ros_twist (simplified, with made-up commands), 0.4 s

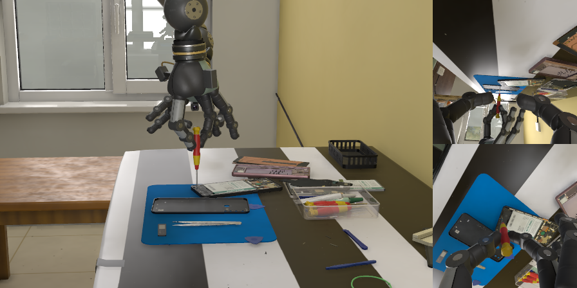R 335 67 801, 7 4 -100, 73 68 8, 5, tips 0 -13 144, 23 78 145, 0 11 146, -23 78 145. L 347 263 786, 0 -71 -70, 100 0 0, 29, tips 0 25 129, 23 -102 129, 0 -22 131, -23 -103 129. Base. Camera 307 -1061 1051, 6 97 -22, 100 -6 0

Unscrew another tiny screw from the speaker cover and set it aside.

right_twist: {linear: {x: 0.000, y: 0.002, z: 0.013}, angular: {x: 0.00, y: 0.00, z: 0.00}}
right_gripper: {position: 0.000}
right_thumb: {thumb_x: 0.000, thumb_y: 0.000, thumb_z: 0.000}
right_index: {index_x: 0.000, index_y: 0.000, index_z: 0.000}
right_middle: {middle_x: 0.000, middle_y: 0.000, middle_z: 0.000}
right_ring: {ring_x: 0.000, ring_y: 0.000, ring_z: 0.000}
left_twist: {linear: {x: 0.000, y: 0.000, z: 0.000}, angular: {x: 0.00, y: 0.00, z: 0.00}}
left_gripper: {position: 0.029}
left_thumb: {thumb_x: 0.000, thumb_y: 0.000, thumb_z: 0.000}
left_index: {index_x: 0.000, index_y: 0.000, index_z: 0.000}
left_middle: {middle_x: 0.000, middle_y: 0.000, middle_z: 0.000}
left_ring: {ring_x: 0.000, ring_y: 0.000, ring_z: 0.000}
cmd_vel: {linear: {x: 0.000, y: 0.000}, angular: {z: 0.000}}
